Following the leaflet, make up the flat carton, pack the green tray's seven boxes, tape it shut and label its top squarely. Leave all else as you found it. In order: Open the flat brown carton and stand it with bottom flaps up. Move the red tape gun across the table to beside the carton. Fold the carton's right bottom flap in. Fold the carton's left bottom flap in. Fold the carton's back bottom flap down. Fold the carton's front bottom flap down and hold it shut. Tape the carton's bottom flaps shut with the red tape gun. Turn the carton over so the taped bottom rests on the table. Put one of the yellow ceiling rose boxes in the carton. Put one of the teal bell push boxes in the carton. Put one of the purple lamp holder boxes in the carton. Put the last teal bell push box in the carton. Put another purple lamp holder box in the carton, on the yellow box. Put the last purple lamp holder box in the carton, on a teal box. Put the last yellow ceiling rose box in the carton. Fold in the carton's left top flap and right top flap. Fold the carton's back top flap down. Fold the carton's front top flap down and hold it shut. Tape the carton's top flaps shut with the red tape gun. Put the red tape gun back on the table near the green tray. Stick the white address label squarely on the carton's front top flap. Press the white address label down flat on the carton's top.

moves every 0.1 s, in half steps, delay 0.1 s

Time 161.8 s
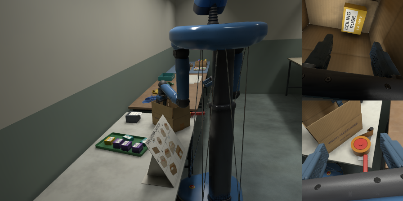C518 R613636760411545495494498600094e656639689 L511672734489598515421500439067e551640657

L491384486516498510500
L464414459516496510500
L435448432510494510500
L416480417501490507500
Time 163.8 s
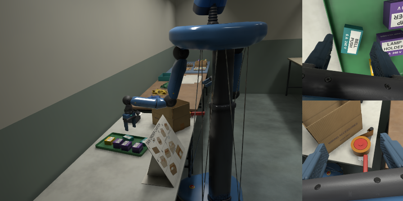C518 R613636760411545496494498600094e656639689 L449688653500600501433501426067e528637657

hold
L500500500
hold
L490514507500500500504
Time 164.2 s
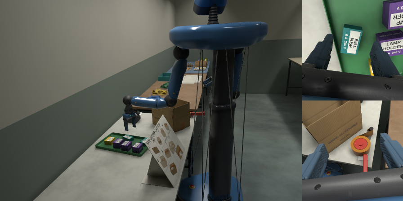C518 R613636760411545495494498600094e656639689 L449688653500600500433500426067e528637657

L477538520
L473552524500498500500
L477552520
L485548513
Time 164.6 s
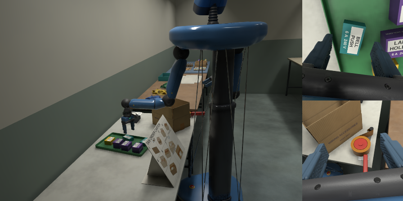C518 R613636760411545496494498600094e656639689 L444698657500600500434500425071e524635658

L493544507
L499540501
L500540500
L500530500
